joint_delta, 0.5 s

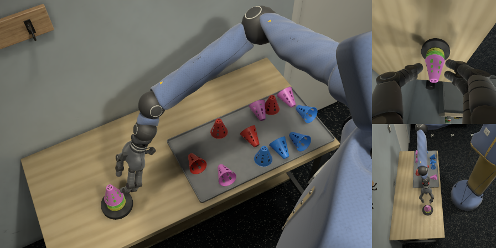R joints 72 31 -102 92 -39 -14 -11, 806 17 141, 23 42 -88, -89 46 -2, 52, tips 0 -38 177, 15 36 178, -15 37 178. Torso joints 892. Base. Camera 55 487 1570, 39 -45 -80, -82 -57 -8

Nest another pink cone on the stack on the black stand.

R553582442583455500390501t500500500i500500500m500500500 T499
